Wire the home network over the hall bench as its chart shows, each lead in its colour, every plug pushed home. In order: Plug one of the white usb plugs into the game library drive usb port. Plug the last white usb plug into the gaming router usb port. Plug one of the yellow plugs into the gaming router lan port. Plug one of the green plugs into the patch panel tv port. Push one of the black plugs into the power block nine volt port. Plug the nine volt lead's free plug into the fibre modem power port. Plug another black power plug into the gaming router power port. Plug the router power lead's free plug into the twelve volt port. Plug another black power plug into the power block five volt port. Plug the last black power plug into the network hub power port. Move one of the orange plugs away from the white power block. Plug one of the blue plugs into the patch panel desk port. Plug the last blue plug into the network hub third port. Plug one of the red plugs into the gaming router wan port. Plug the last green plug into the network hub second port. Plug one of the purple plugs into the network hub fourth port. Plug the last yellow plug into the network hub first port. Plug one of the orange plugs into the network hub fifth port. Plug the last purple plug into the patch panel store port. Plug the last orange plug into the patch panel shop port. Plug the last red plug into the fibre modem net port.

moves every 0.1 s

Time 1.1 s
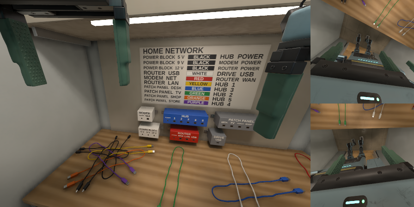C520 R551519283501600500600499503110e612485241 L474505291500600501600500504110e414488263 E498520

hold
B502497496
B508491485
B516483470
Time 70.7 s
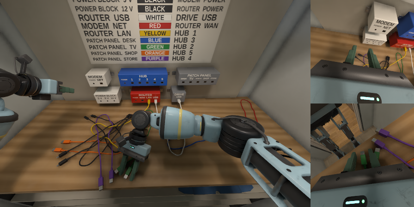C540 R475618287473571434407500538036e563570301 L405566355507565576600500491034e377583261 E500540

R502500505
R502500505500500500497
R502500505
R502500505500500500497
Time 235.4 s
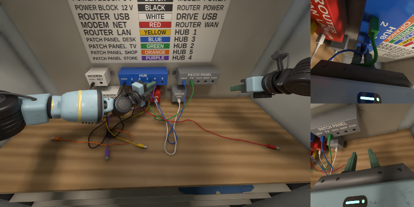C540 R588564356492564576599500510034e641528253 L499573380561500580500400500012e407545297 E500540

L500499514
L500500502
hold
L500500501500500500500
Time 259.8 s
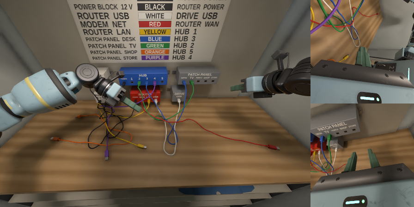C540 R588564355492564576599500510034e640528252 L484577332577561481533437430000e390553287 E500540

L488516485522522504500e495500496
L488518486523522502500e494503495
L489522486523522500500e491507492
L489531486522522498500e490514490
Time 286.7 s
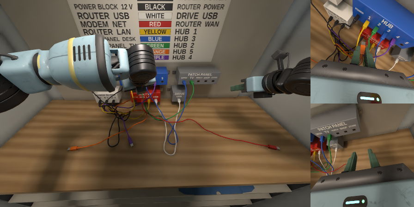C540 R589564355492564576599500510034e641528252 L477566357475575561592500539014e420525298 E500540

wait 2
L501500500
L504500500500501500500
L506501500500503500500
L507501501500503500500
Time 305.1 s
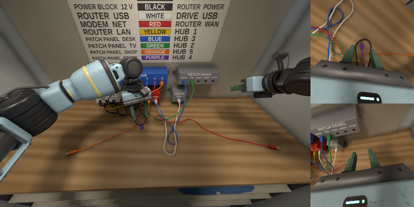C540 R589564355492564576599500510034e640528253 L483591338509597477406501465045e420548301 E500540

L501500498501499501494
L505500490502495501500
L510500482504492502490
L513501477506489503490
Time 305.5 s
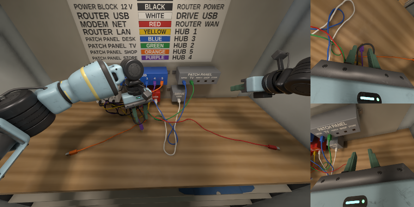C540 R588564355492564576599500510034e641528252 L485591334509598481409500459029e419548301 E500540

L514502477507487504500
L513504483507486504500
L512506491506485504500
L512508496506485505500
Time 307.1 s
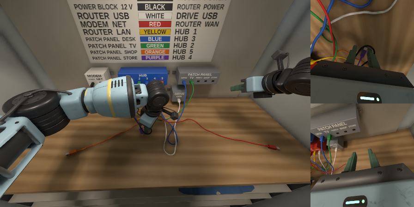C540 R588564355492564576599500510034e641528252 L491605333481598509454500411031e430548303 E500540

hold
hold
hold
hold
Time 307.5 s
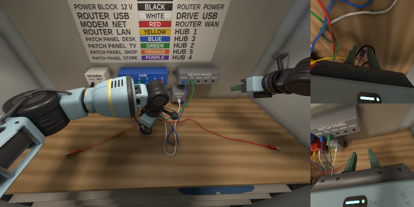C540 R588564355492564576599500510034e641528253 L491605333481598509454500411031e430548303 E500540

hold
hold
L498490502500500500497
L496480505500500499495
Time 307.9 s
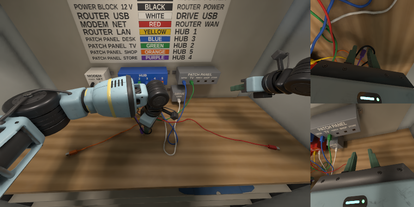C540 R588564355492564576599500510034e641528252 L491604333481598509454500411031e429548303 E500540

L496473504
L497473502499500498497
L499477501e496486499
L499483501499500499500
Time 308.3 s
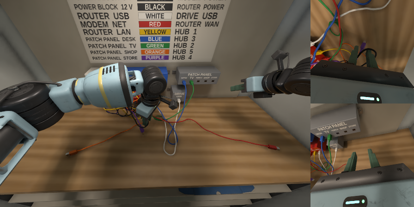C540 R588564355492564576599500510034e641528253 L489593335484598509454500411023e427542302 E500540

L500491500
hold
hold
L500500500500500500503
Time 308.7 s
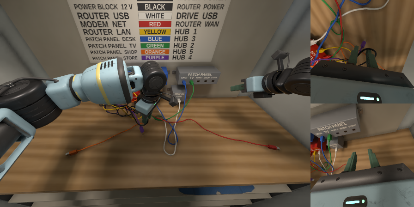C540 R588564355492564576599500510034e641528253 L489591335484598508454500411023e427541302 E500540

hold
hold
hold
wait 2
L501493501500500499500
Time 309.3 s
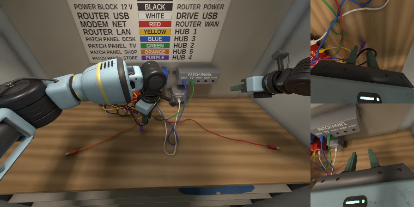C540 R588564355492564576599500510034e641528253 L489591335484598508454500411026e427541302 E500540

L504487501
L514487502500501500500
L525493503500502501500
L530502504500503501500
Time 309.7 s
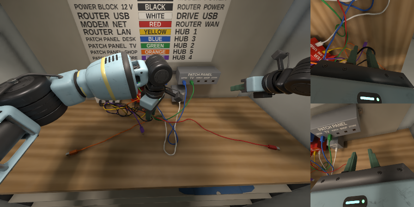C540 R589564355492564576599500510034e641528253 L494586335485598508453500412026e433539303 E500540

L528511504
L519522501501501501500
L509530499
L503535497e500515500
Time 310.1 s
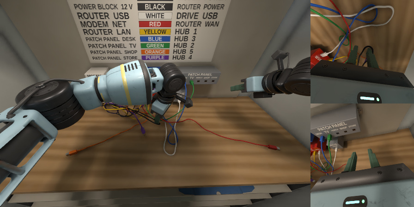C540 R589564355492564576599500510034e641528252 L503594337483598510451500413026e442543303 E500540

L499534497500500500500
L489527496
L479519494
L474511493
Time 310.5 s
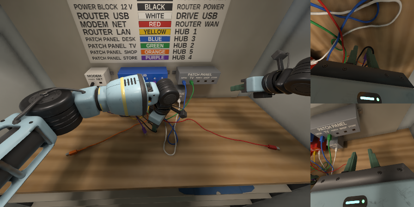C540 R588564355492564576599500510034e640528252 L498606336482598510451500413026e437548303 E500540

L474506494501500500500
L479503496
L484502497
L492501498
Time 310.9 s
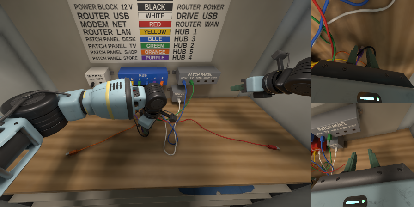C540 R588564355492564576599500510034e641528253 L489608333482598511450501413026e427549302 E500540

hold
L500500500
hold
hold
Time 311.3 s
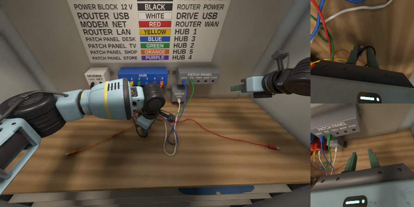C540 R588564355492564576599500510034e640528253 L488608333482598511450500413026e427549302 E500540

hold
L499497502500500500510
L498494505500500500525
L497490508
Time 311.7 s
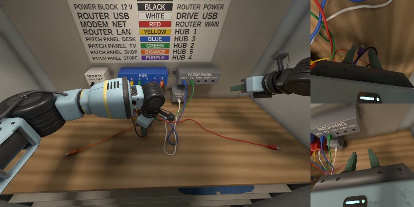C540 R588564355492564576599500510034e640528253 L488607334482598511450500413046e426549302 E500540

L497488508499499500510
L497483508
L498478507
L499473505500500499500e499483500
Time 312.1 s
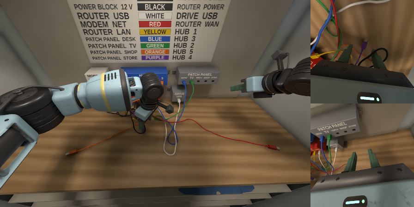C540 R588564355492564576599500510034e641528252 L487599337482598510451500413056e427545302 E500540

L499471503
L499470502499500499500
L500470501
L501470501
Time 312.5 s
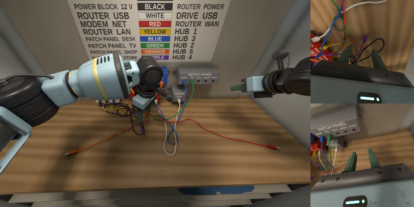C540 R588564355492564576599500510034e641528252 L487586338484598509451500413056e426538302 E500540

L503471500500500499494
L511478498
L520486496499500500493
L527495494e525492501
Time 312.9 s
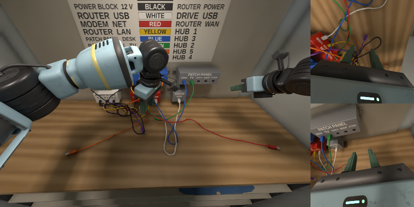C540 R589564355492564576599500510034e641528252 L491577338485599508451500413043e431534302 E500540

L528500494500500500497e525496501
L524502495e519500500
L517502496
L509501498
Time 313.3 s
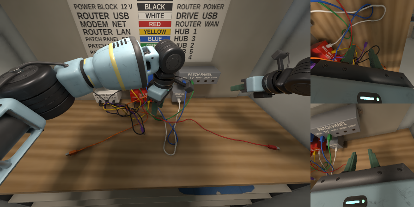C540 R588564355492564576599500510034e640528253 L501577336485598508451500413040e440533302 E500540

hold
hold
L500500500
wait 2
L500511500500501500497
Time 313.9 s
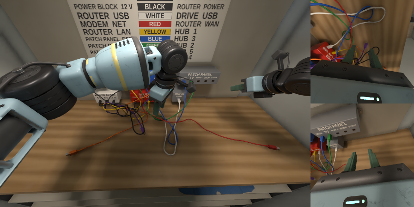C540 R588564355492564576599500510034e640528252 L502577336485598508451500413040e440533302 E500540

L500522500
L499531500500500501496
L500534500501500501496
L500537500501500501500
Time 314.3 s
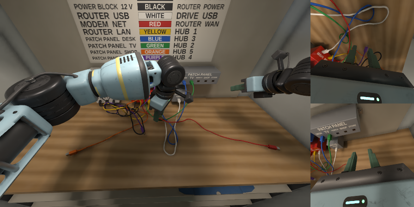C540 R588564355492564576599500510034e641528252 L502589336484598509451500413033e440539303 E500540

L499536499501500501497
L497536499501500501500e497515500
L494533499
L485524498
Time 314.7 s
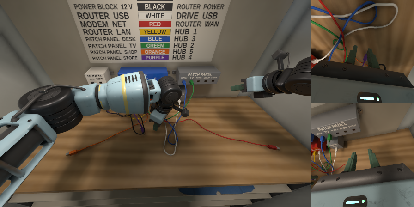C540 R588564355492564576599500510034e640528252 L501604335483598510450500413030e439546303 E500540

L478514497
L477505497501500500500
L479502496
L484500497
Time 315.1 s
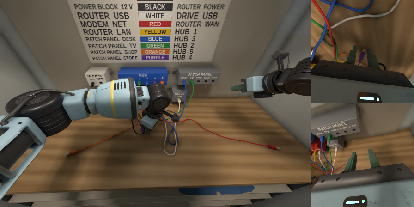C540 R589564355492564576599500510034e641528252 L493608334483598511450501413030e430549303 E500540

L489500499
L494500500
hold
hold
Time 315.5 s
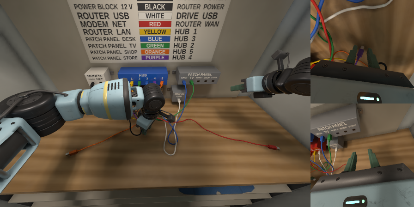C540 R588564355492564576599500510034e641528252 L488608333482598511450500413030e426549302 E500540

hold
hold
L496502502499499500500
L493504504
L491505506500498500500
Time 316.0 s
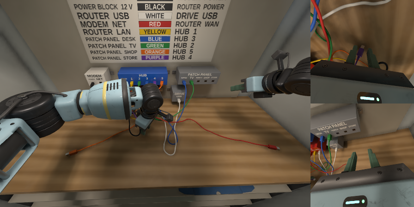C540 R588564355492564576599500510034e640528252 L487609334482598509451500413030e426549302 E500540

L492505506500498500500
L493505505499498500500
L494504504
hold
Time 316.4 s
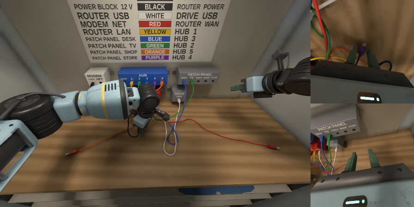C540 R588564355492564576599500510034e640528252 L484611336482598508453499411030e424550302 E500540

hold
L500500500500500500470
hold
hold
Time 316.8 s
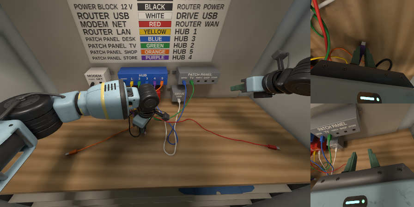C540 R588564355492564576599500510034e640528252 L484611336482598508453499411014e424550302 E500540

hold
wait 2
L501499500500500499500
L503498499
L504497498500499499500
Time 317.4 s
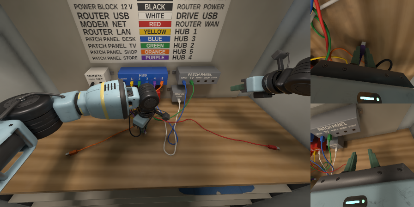C540 R588564355492564576599500510034e641528252 L484611336483598508454499411014e424550302 E500540

L505496498
L505496499499500499500e503495501
L505496499499500499500
L505496499
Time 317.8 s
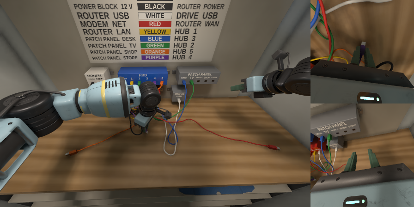C540 R588564355492564576599500510034e641528252 L486609336484598507454499411014e425549302 E500540

L505497498500499499500
L505497498499499498500
L505496499
L505496499499500499500
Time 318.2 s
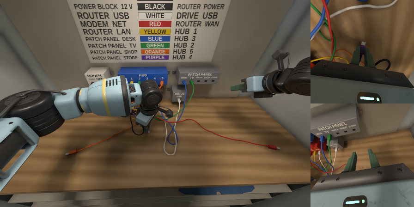C540 R589564355492564576599500510034e641528252 L488607335486599506455499411014e426548302 E500540

L505496498499499499500
L505497498
L505496499500499498500
L506496499
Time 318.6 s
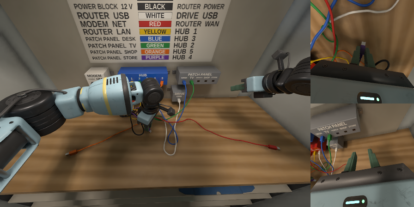C540 R589564355492564576599500510034e641528252 L490606335488599506456500410014e427548302 E500540

L506496498499499498500
L506496498
L506497499499499498500
L506496499499499498500
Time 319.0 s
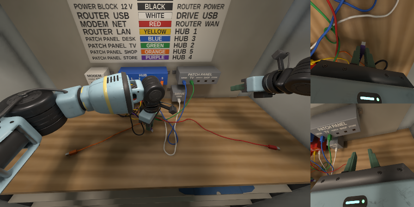C540 R589564355492564576599500510034e641528252 L492604335490599504457500410014e428548302 E500540

L506496499499499498500
L506496499499499498500
L506497498499499498500
L506496498499499498500
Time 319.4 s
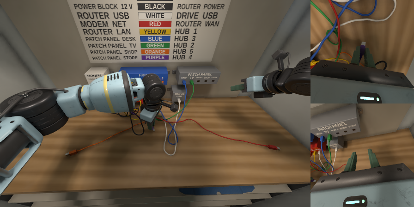C540 R589564355492564576599500510034e641528252 L494603334493600503459499409014e428548302 E500540

L506496499499499498500
L506496499499499498500
L507496499499499498500
L507496499499498498500
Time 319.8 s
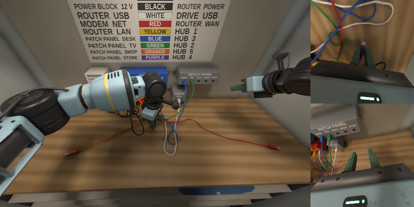C540 R589564355492564576599500510034e641528252 L496601334495600501460499408014e429548303 E500540

L506496498499498498500
L506496498499499497500
L507496499499499497500
L507496499499499498500
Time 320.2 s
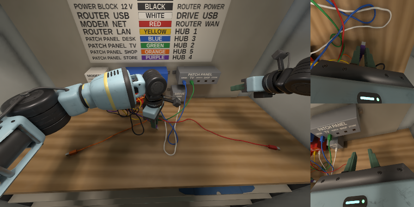C540 R589564355492564576599500510034e641528252 L499599334499600500462499407014e430548303 E500540

L507496498499499498500
L507496498499499498500
L507496499499499497500
L507496499499499497500
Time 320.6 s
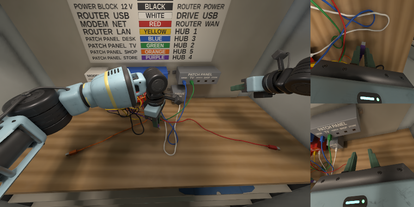C540 R589564355492564576599500510034e641528252 L501598334502600498464499407014e431548303 E500540

L507496499499498498500
L508496498499498498500
L508496498499499497500
L507496499499499497500
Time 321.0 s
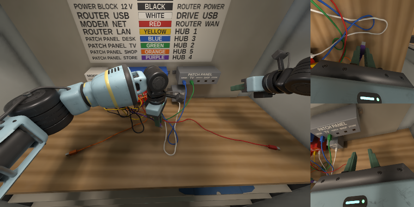C540 R589564355492564576599500510034e641528252 L503596334505600497466499406014e431548303 E500540

L507496499
L508496499500499498500
L508496499499498497500
L507496499499498497500
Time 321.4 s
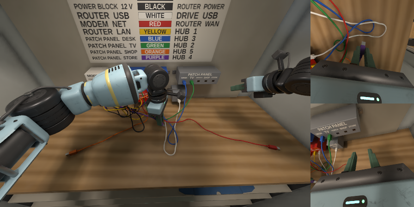C540 R589564355492564576599500510034e641528252 L505595334508600497468499405014e432548303 E500540

L507496499499499497500
L508495498499499497500
L508496498499498497500
L508496499
